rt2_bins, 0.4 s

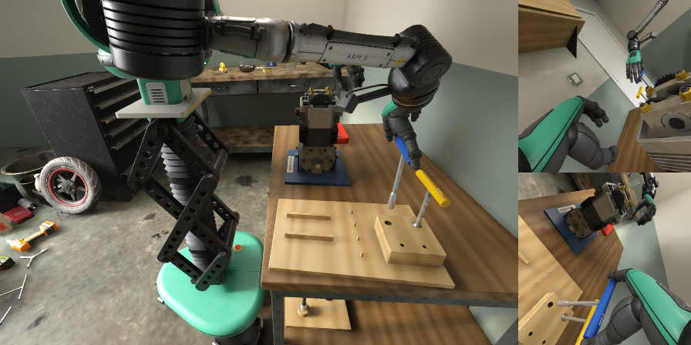R 566 -262 1008, 40 -4 -92, 2 100 -3, 96, tips 22 -12 121, 23 117 119, 4 117 125, -15 130 111, -34 116 93. L 550 153 1044, 30 -51 -81, -37 72 -59, 42, tips 15 -18 124, 21 -75 125, 4 -76 125, -9 -41 57, -21 -41 52. Base. Camera 316 -740 1242, -10 85 -51, 100 8 -6

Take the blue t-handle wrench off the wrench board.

0 122 171 186 128 129 143 0 128 128 128 128 128 128 128 128 128 128 128 128 128 128 128 128 128 128 128 128 128 143 128 128 128 128 128 128 128 128 128 128 128 128 128 128 128 128 128 128
